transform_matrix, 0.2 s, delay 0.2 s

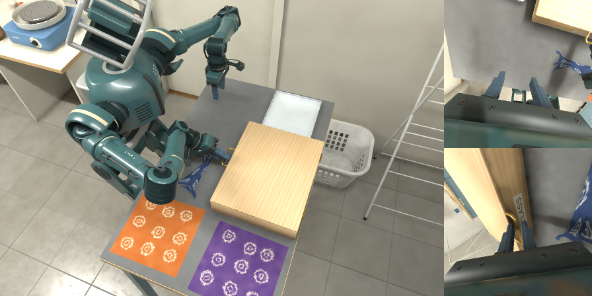R 397 -14 74, 72 21 -66, -68 1 -73, 17. L 291 202 185, -1 1 -100, 0 -100 -1, 52. Base. Camera 712 -679 1091, -27 55 -79, 92 38 -5
right matrix: 0.144 -0.680 0.719 0.397 -0.979 0.010 0.206 -0.014 -0.147 -0.733 -0.664 0.074; gripper: 0.017
left matrix: 1.000 -0.004 -0.012 0.291 -0.004 -1.000 0.009 0.202 -0.012 -0.009 -1.000 0.185; gripper: 0.052
base: 0.000 0.000 0.000

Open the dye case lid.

right matrix: 0.145 -0.679 0.719 0.397 -0.978 0.010 0.207 -0.014 -0.148 -0.734 -0.663 0.074; gripper: 0.014
